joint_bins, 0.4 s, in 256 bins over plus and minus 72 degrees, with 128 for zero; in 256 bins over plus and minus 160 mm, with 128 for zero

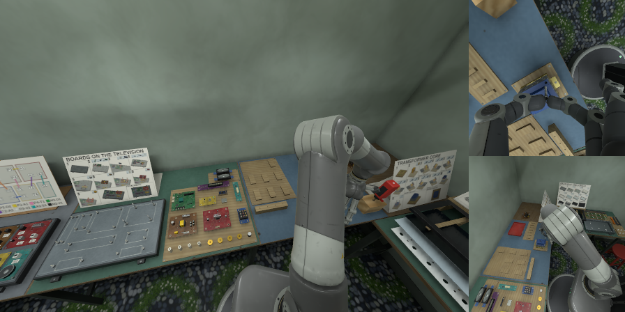R joints -14 41 -55 106 23 66 113, 524 -244 135, -1 1 -100, -98 19 2, 1, tips 0 -15 158, 30 100 174, 0 10 160, -30 100 173. Torso joints 755. Base. Camera 22 173 824, 72 14 -68, 20 -98 0

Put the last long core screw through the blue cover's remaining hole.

131 132 131 128 133 124 127 0 128 128 128 128 128 128 128 128 128 128 128 128 128 128 128 128
